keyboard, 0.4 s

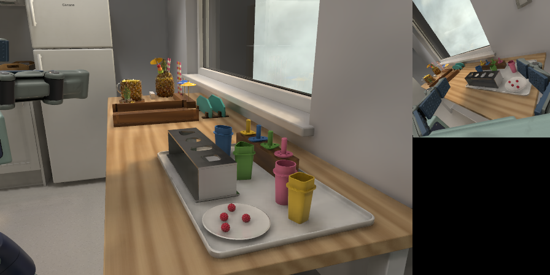R -174 23 348, 56 8 82, 80 20 -57, 138. Camera 323, 0 29 96, 100 1 0

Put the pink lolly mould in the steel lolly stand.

> d64 f30 w49 k9 j4 x57
